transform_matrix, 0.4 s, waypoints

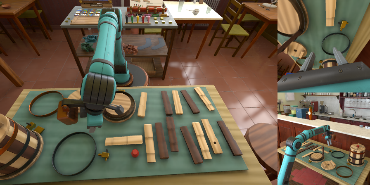R 822 237 174, 7 -33 -94, 85 52 -11, 60. Base. Camera 1002 485 661, -62 -18 -76, -32 95 3
matrix: -0.526 0.848 0.071 0.822 0.791 0.518 -0.325 0.237 -0.312 -0.115 -0.943 0.174; gripper: 0.060
base: 0.000 0.000 0.000

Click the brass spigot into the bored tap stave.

matrix: -0.176 0.973 0.152 0.883 0.662 0.231 -0.713 0.306 -0.729 -0.025 -0.684 0.101
